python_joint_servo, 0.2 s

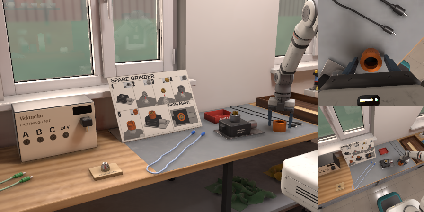R joints 26 46 97 0 37 -153, 570 -248 31, 0 0 -100, -80 -60 0, 78. Torso joints 487. Base. Camera -434 893 525, 86 -44 -27, -46 -89 -2
arm.servo_j([0.454, 0.804, 1.694, 0.003, 0.641, -2.669])
arm.gripper.move(0.078)
torso.move(0.487)
base.move(0.000, 0.000, 0.000)

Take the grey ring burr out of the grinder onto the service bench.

arm.servo_j([0.454, 0.790, 1.695, 0.004, 0.654, -2.669])
